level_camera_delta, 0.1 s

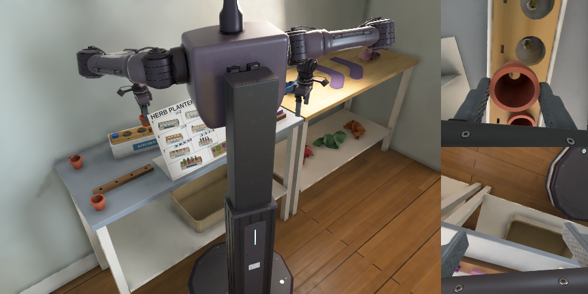R 337 788 1349, 0 100 0, -48 0 -88, 110. L -388 818 1380, 0 100 -1, -40 1 92, 55. Base. Camera 985, -2 59 81, 100 4 0

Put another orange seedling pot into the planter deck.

R500500501 L527508532501501500492 B500500500
